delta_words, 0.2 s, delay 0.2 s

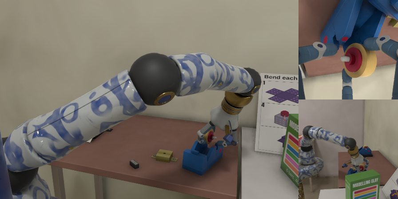R 207 369 773, -20 87 44, -77 -42 48, 51, tips 0 -27 137, 33 16 141, -33 16 140. Base. Camera 449, 0 29 96, 100 0 0

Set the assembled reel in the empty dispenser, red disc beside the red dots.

R right 3 down 25 near 4 tipaway 0 close 5t500495503i493499498m506499499 B500500500
